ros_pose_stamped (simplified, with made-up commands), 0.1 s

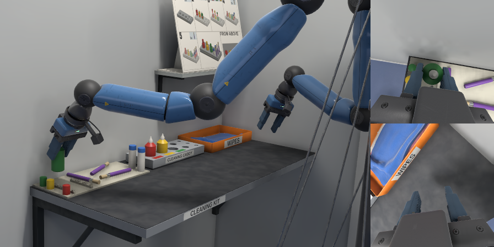R 428 -273 97, 42 0 -91, -52 -82 -24, 50. L 648 526 95, 54 2 -84, 3 -100 0, 37. Base. Camera -567 1476 517, 61 -77 -21, -78 -63 5
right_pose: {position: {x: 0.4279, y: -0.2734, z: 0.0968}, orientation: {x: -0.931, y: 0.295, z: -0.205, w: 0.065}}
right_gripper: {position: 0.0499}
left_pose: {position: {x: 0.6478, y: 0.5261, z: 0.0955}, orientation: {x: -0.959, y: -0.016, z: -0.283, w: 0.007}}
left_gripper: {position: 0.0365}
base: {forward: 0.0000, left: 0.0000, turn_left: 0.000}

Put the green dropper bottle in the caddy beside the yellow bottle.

right_pose: {position: {x: 0.4278, y: -0.2736, z: 0.0968}, orientation: {x: -0.931, y: 0.295, z: -0.205, w: 0.065}}
left_pose: {position: {x: 0.6386, y: 0.5017, z: 0.1209}, orientation: {x: -0.959, y: -0.016, z: -0.282, w: 0.006}}
left_gripper: {position: 0.0265}
